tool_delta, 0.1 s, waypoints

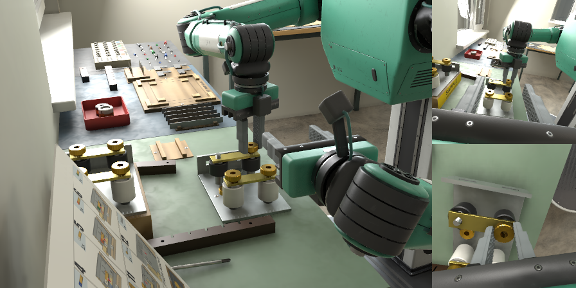R 59 421 903, 0 100 -1, 80 0 59, 28. L 96 273 604, -27 5 96, 96 -1 27, 58. Base. Camera 504, -1 42 91, 100 3 0

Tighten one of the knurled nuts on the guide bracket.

R500500499500500463512 L500500500500500500500 B500500500
